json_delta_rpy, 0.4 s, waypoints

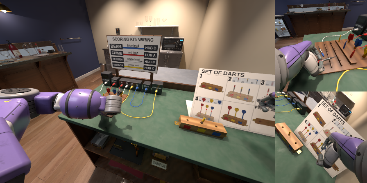R 640 -269 167, 0 0 -100, 84 54 0, 10, tips 18 30 106, 18 65 108, 6 43 74, -10 40 66. L 431 413 25, 47 18 -86, 35 -94 0, 0, tips 18 -36 106, 19 -55 108, 7 -44 67, -10 -42 59. Base. Head 30 33. Camera 168 45 438, 72 42 -54, 51 -86 0

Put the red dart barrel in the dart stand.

{"right": {"position": {"x": 0.2, "y": 0.2, "z": 0.0}, "thumb": {"thumb_x": -0.1, "thumb_y": 0.0, "thumb_z": -0.1}, "index": {"index_x": 0.0, "index_y": -0.1, "index_z": -0.1}, "middle": {"middle_x": 0.0, "middle_y": 0.0, "middle_z": 0.1}, "ring": {"ring_x": 0.0, "ring_y": 0.0, "ring_z": 0.1}}, "left": {"position": {"x": 0.3, "y": -1.8, "z": 12.6}, "rotation": {"roll": 0.6, "pitch": 0.1, "yaw": -0.5}, "thumb": {"thumb_x": 0.1, "thumb_y": -2.1, "thumb_z": -1.0}, "index": {"index_x": 0.3, "index_y": 2.1, "index_z": -1.2}, "middle": {"middle_x": 0.0, "middle_y": 0.0, "middle_z": 0.5}, "ring": {"ring_x": 0.0, "ring_y": 0.2, "ring_z": 0.9}}, "base": {"forward": 0.1, "left": 0.3, "turn_left": 0.0}}
